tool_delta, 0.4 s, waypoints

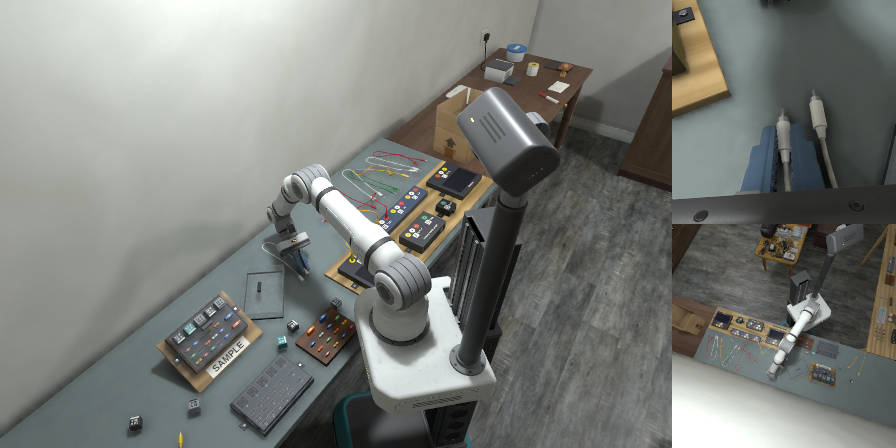R -160 1264 1130, 41 63 -66, -85 0 -53, 9. Base. Camera 1279, -3 68 73, 100 4 0

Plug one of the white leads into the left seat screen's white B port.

R534492479500499501491 B500500500
